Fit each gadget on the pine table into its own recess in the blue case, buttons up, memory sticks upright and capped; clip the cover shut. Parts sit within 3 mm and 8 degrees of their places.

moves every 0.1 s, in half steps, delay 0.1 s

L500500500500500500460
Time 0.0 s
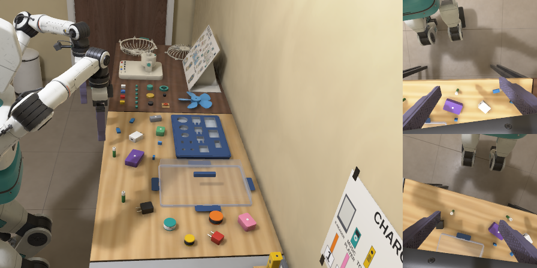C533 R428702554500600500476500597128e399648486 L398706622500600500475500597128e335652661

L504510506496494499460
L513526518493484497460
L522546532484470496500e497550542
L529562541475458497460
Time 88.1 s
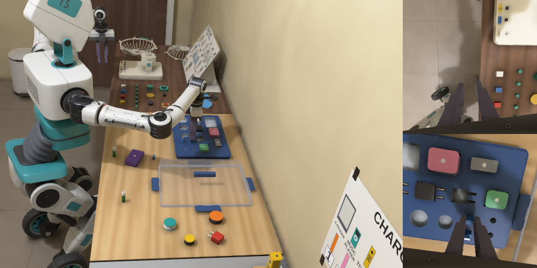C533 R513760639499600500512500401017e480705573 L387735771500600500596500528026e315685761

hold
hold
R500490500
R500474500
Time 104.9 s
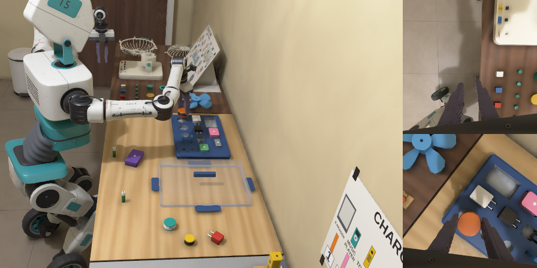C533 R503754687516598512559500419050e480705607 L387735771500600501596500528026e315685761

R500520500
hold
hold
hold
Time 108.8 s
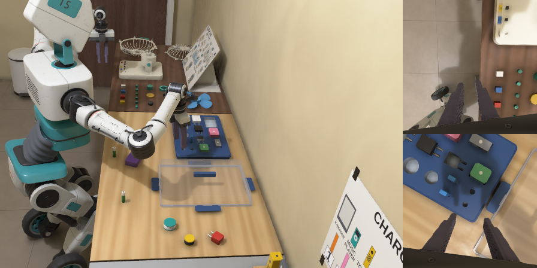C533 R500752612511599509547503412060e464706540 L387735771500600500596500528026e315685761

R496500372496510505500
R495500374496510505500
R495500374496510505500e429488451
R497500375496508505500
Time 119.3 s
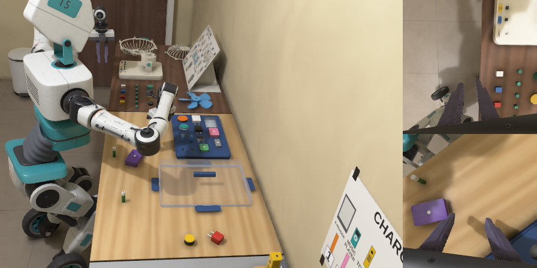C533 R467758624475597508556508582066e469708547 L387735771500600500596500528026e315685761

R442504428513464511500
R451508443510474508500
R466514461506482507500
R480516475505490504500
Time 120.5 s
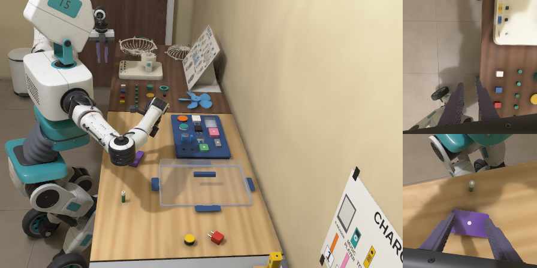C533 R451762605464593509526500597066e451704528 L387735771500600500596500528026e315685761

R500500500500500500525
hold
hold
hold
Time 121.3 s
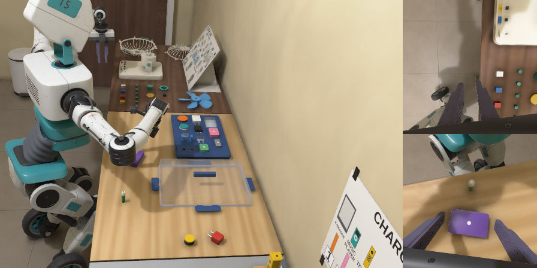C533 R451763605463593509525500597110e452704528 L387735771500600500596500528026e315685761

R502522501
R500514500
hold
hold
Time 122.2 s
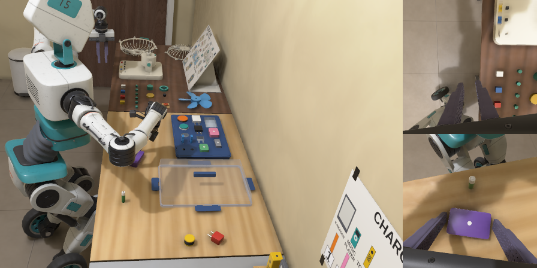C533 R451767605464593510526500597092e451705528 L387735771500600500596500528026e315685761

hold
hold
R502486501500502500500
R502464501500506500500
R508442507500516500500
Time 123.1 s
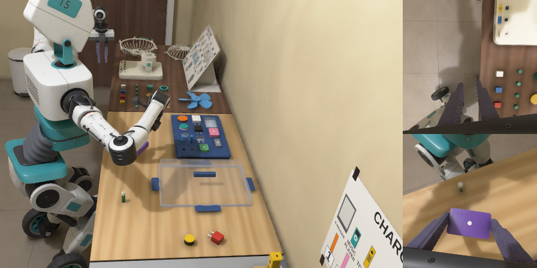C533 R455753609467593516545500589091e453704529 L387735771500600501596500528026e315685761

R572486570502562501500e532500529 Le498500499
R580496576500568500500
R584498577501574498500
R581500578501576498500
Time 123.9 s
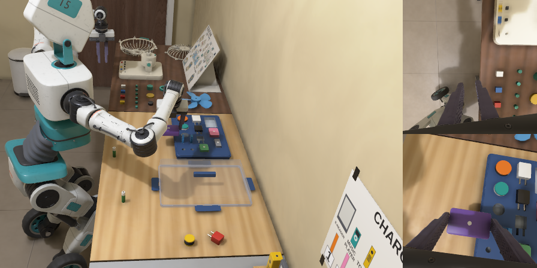C533 R488749640497593537600501507091e469706546 L387735771500600501596500528026e315685761

R579498573501576496500e539492577
R580500576501578496500e535486588
R581500578501578498500
R585500580501576498500
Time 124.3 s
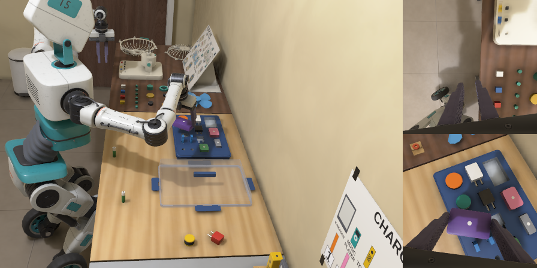C533 R506749657518593532587501450091e477704564 L387735771500600501596500528026e315685761

R588498583501576496500
R586500582501572496500
R580504576500564496500
R570514563500552496500
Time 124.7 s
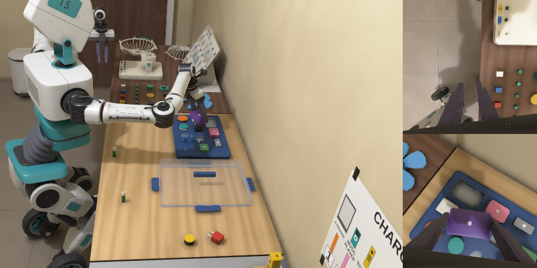C533 R524749675532593517546501411091e481702592 L387735771500600501596500528026e315685761

R554528549501540496500
R537536533501528496500
R518540515499516497500
R506532502499508497500
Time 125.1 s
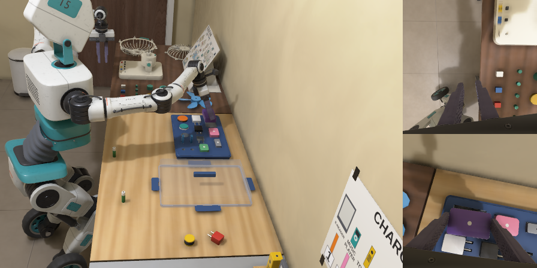C533 R536754686537593506515501401091e477702615 L387735771500600501596500528026e315685761

R503514499
hold
hold
R500500500
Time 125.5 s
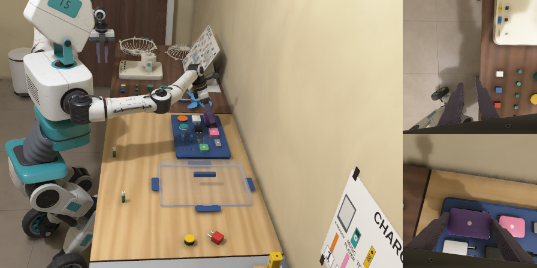C533 R537758686538593504512500401091e476703617 L387735771500600500596500528026e315685761

R502502501
R504502500
R506502500500498500500
R506504500
hold
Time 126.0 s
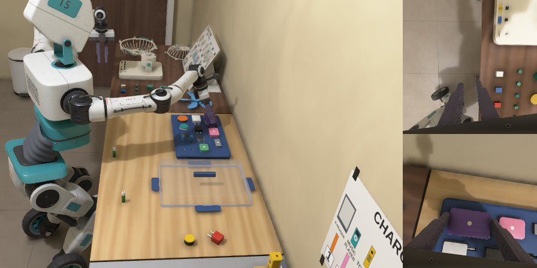C533 R538759686538593505512500401091e476704617 L387735771500600500596500528026e315685761

R500502500
R500504500
R500508500
R500508500
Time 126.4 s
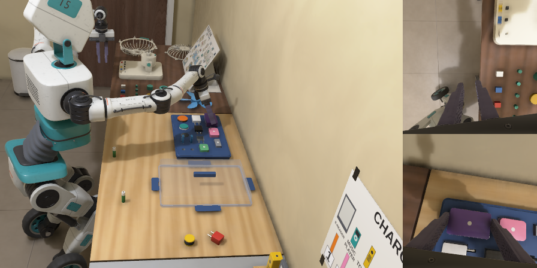C533 R538760686538593505513500401091e476704618 L387735771500600500596500528026e315685761

R500508500
R500508500
R500508500
R500508500
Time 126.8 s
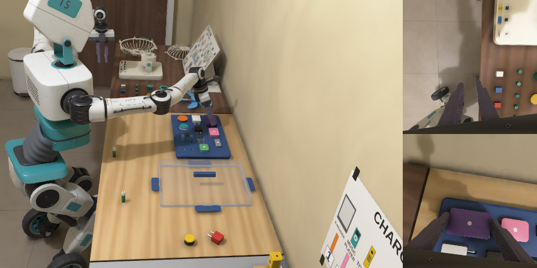C533 R538762686538593505513500401091e476705618 L387735771500600500596500528026e315685761

R500508500
R498506499
hold
hold
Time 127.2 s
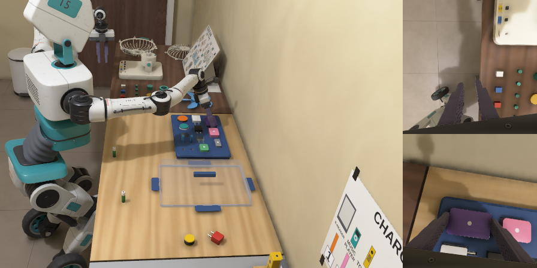C533 R538764686538592505513500401091e476706617 L387735771500600500596500528026e315685761

hold
R500502500499500502510
R500502500500500500509
hold
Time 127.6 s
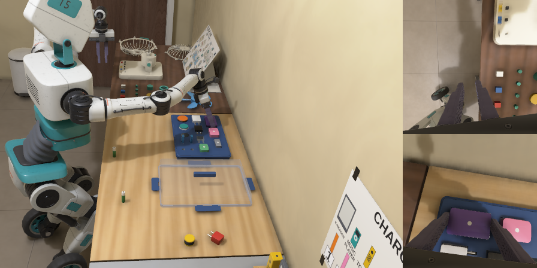C533 R538764686537593504513500401091e476706618 L387735771500600500596500528026e315685761

R500502500500500500500
R500488500
R501466498
R499450487500502500500
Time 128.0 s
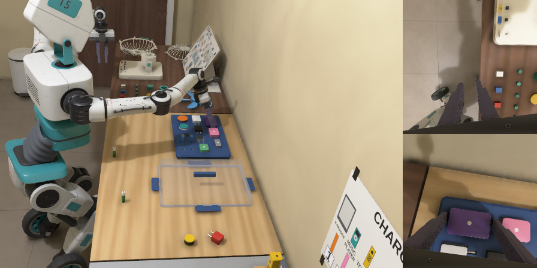C533 R538762686537593505513500401100e476706618 L387735771500600500596500528026e315685761

R496446466
R494454442501504503500
R491468417500506504500
R488484397500508504500
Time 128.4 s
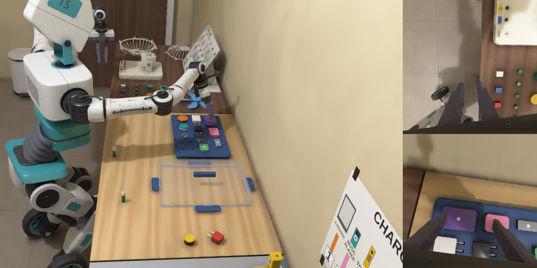C533 R537752677537593504510500401100e479701610 L387735771500600500596500528026e315685761

R488496380500508504500
R486502370500510504500
R484502368500512504500
R484502368500510506500
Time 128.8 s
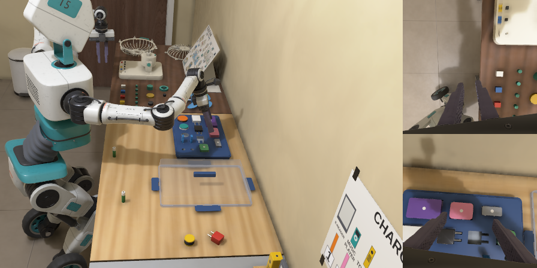C533 R534750650536593503504501400100e481702584 L387735771500600500596500528026e315685761

R485502366500510506500
R485502366500512506500
R484502368500512506500
R486502368500512506500
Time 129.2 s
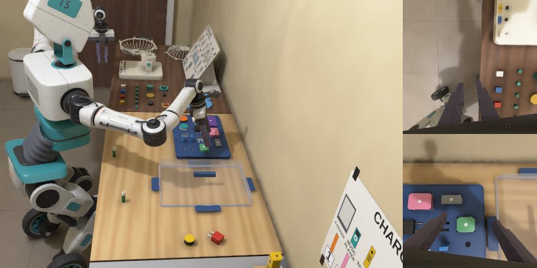C533 R531750621533594501496502400100e475704559 L387735771500600500596500528026e315685761

R485502366500514506500
R484500368500514506500
R486500368500512506500
R486500368500512504500
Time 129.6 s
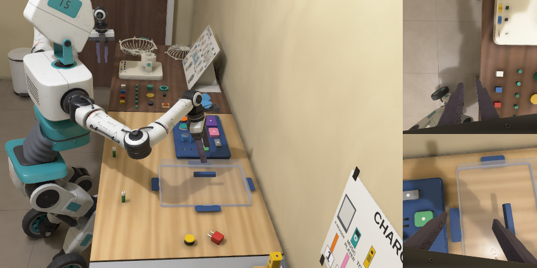C533 R527750592529596498486503401100e463704539 L387735771500600500596500528026e315685761

R486500368500514504500
R486500370500514504500
R486500370499512504500
R484500369499512504500e445502464
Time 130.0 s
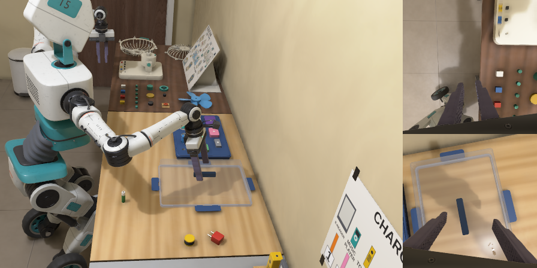C533 R524751563526597497476503403100e448703525 L387735771500600500596500528026e315685761

R486500368499512504500e451504471
R486500368499512504500e457504477
R486500368499512504500e464504482
R484502369499510504500
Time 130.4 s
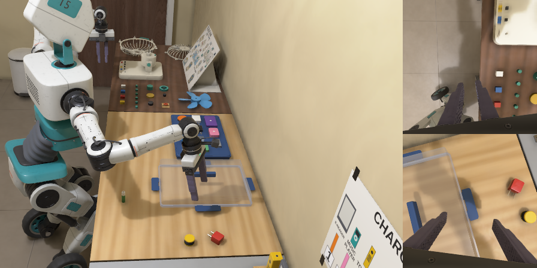C533 R521750534523597494468502405100e436704519 L387735771500600500596499528026e315685761

R486500370499510504500
R487502377497510501500
R488512391497508501500
R490524408497508501500
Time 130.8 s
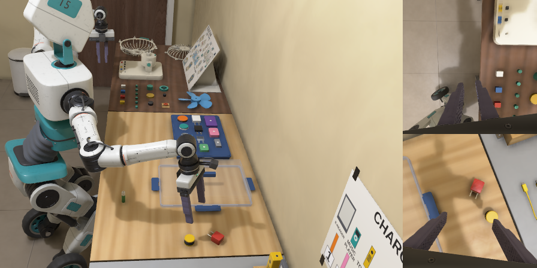C533 R517751507520598493461501408100e431704517 L387735771500600500596500528026e315685761

R493538433497506501500
R497544458497504501500
R500542478
R499530491498502499500
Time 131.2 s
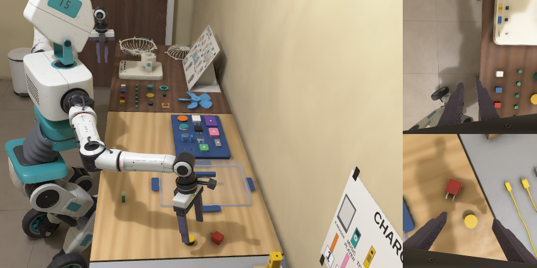C533 R516759494518598492458500409100e431703516 L387735771500600500596500528026e315685761

R499514497
hold
hold
hold
R500510500500500500460
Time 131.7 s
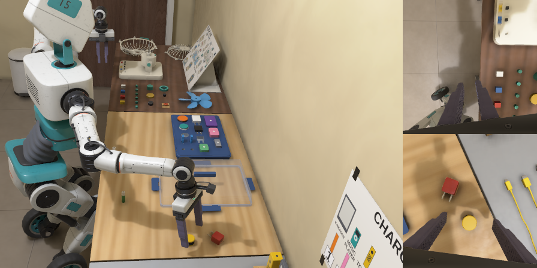C533 R516762493519598491457500410100e430703516 L387735771500600500596500528026e315685761

R497522501500500500460e497508497
R497526501500500500460e495510496
R500520500
R500512500502500501464
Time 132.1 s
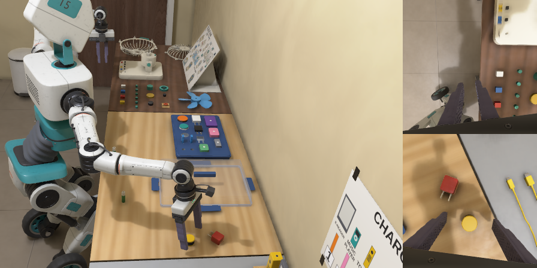C533 R515766493519598491457499410090e430705516 L387735771500600500596500528026e315685761

hold
hold
hold
hold
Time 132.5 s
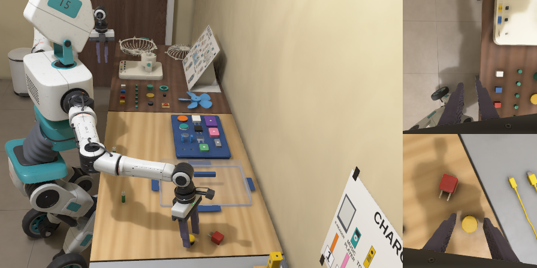C533 R515768493518598491457500410054e430705516 L387735771500600500596500528026e315685761

hold
R500500500498500499470
hold
R500500500500500500500
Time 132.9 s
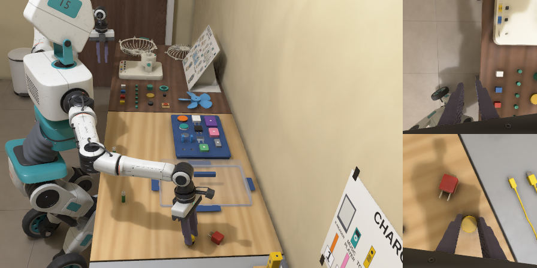C533 R515768493519598491457500410034e430705516 L387735771500600500596500528026e315685761

hold
R500488500
R500466500500498500500
R500444506500494500500
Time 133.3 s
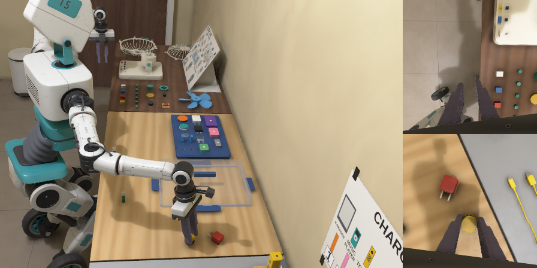C533 R515766493519598491457500410034e430705516 L387735771500600500596500528026e315685761

R500432517500490500500
R499432532500488500500
R497442546500486500500
R496460561500484500500e501504498
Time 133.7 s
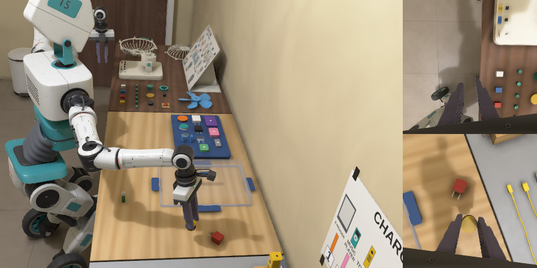C533 R515751498520598492465500406034e430703516 L387735771500600501596500528026e315685761

R496476578501482503500
R495488597501478503500
R492496615502474501500
R491500623502472501500
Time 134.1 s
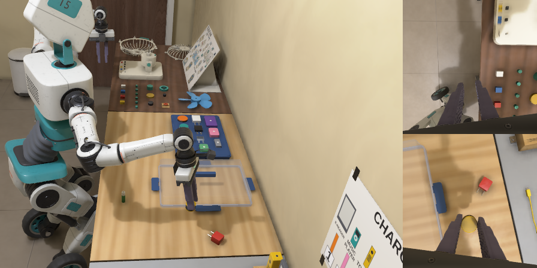C533 R514746517520598495479499402034e429703516 L387735771500600501596500528026e315685761

R492502628502470501500e514506503
R493500630502466501500
R493500630502466501500
R491502629502466501500
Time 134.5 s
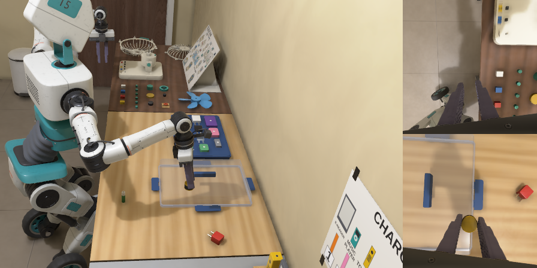C533 R513746545521598500503499400034e432704517 L387735771500600501596500528026e315685761

R491500629502464501500
R491500629502464501500
R493500630502464501500
R494500628502464501500
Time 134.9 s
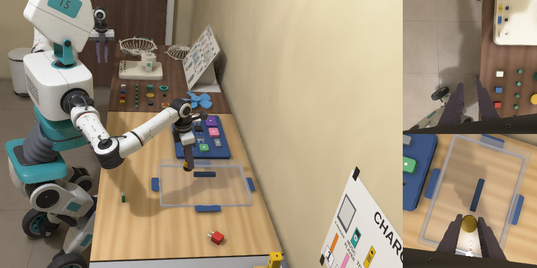C533 R511747573520598505530499404034e442703521 L387735771500600501596500528026e315685761

R492500628502466501500
R491500629502466501500
R492500628500466500500e569496567
R492500628500466500500e565492572 Le499506502
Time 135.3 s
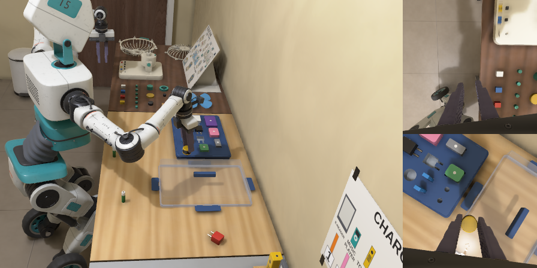C533 R509747602517598511554500416034e457703533 L387735771500600501596500528026e315685761

R494500628502468501500
R494500626502470501500
R493500626503472499500
R492506617501476498500
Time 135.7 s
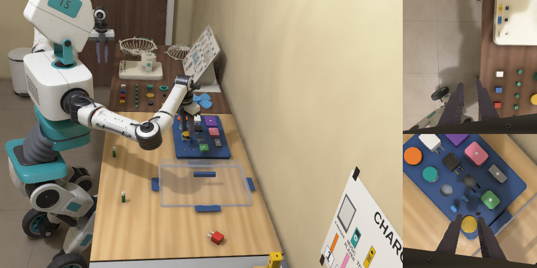C533 R508747630513598514572500431034e471702551 L387735771500600501596500528026e315685761

R493514602501480498500
R495526580503484499500
R498540555503486499500
R499546532502490501500
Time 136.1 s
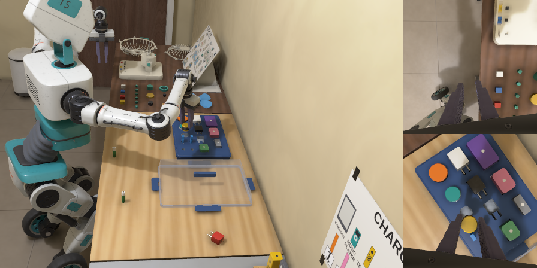C533 R506751651512598516582500442034e479703568 L387735771500600501596500528026e315685761

R499542515500494500500
R501530503
R500512500
hold
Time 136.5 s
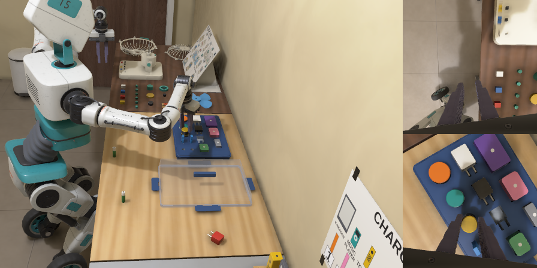C533 R506759654511598516584500446034e479707571 L387735771500600501596500528026e315685761

hold
hold
R502502501
R503504503502500501500
R503506503
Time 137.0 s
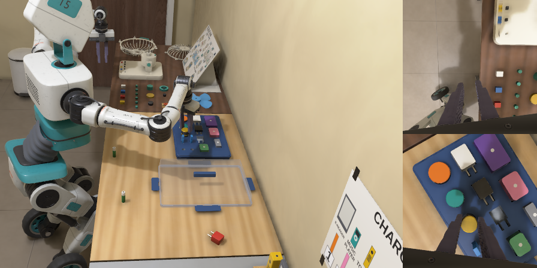C533 R507759654511598517584500446034e479707571 L387735771500600500596500528026e315685761

R502504501
R500504500
R500508500
R500510500
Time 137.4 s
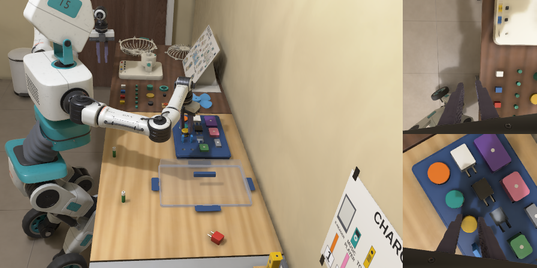C533 R507760654511598517584500446034e479707571 L387735771500600500596500528026e315685761

R500510500
R500510500
R500510500
R500510500
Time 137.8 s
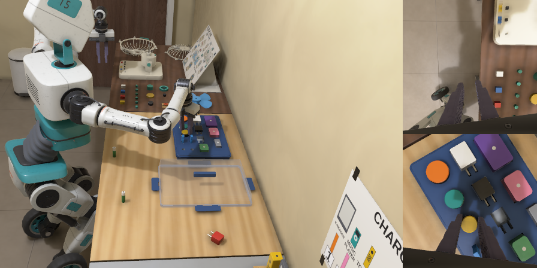C533 R507763654511598517584500446034e479708571 L387735771500600500596500528026e315685761

R500510500
R500508500e500494496
Re500494500
hold
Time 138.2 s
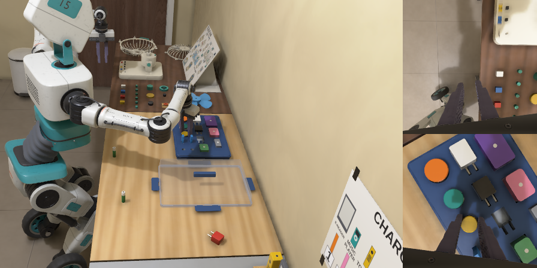C533 R507764654511598517584500446034e479708571 L387735771500600500596500528026e315686761

hold
hold
R500500500501500498517
hold
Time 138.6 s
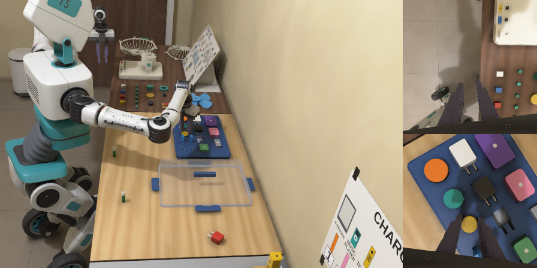C533 R507764654511598517584500446034e479708571 L387735771500600500596500528026e315685761

R500500500500500500500
hold
hold
hold
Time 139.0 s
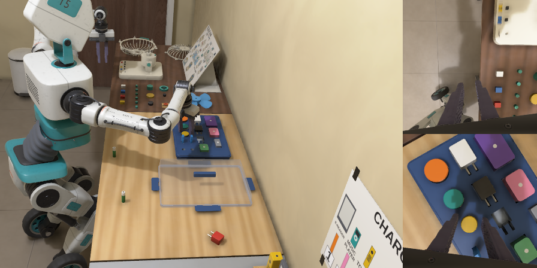C533 R507765654511598517584500446051e479708570 L387735771500600500596500528026e315685761

R501488498
R499468497
R502452488500504500500
R507446471497510501500
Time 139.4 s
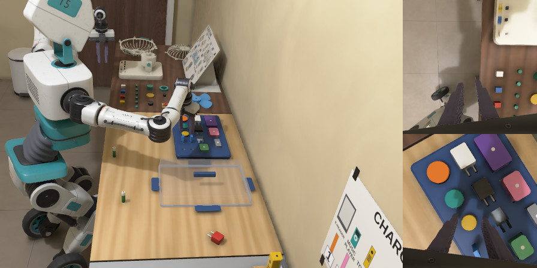C533 R507760654511598518584500445051e479707570 L387735771500600500596500528026e315685761

R511454449497516501500
R515468427497518501500
R521484405497522501500
R523492389497528501500
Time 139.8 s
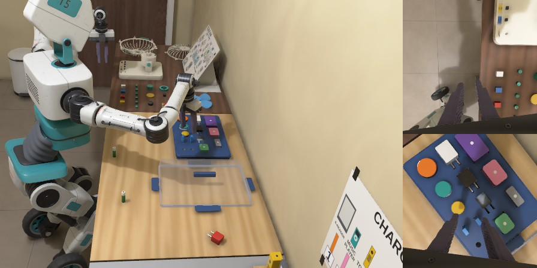C533 R510751640513598514576500435051e477703564 L387735771500600500596500528026e315685761

R525498379496534500500
R526500375496536500500
R526502375496536499500
R526502375496538499500
